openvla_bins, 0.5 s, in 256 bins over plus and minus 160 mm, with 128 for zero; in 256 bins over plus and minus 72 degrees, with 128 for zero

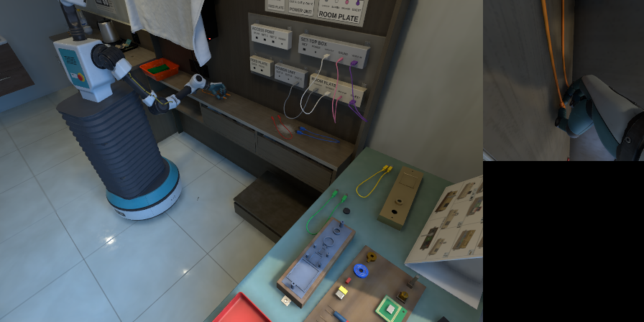R -114 -431 1796, 68 71 16, 47 -60 65, 2, tips 18 32 106, 19 54 107, 6 43 73, -10 40 65, -21 39 59. Base. Camera 1643, -7 -73 -68

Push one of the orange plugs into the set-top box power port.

127 120 122 128 128 128 0 128 129 128 128 126 127 128 128 125 128 128 125 128 128 126 128 128 128
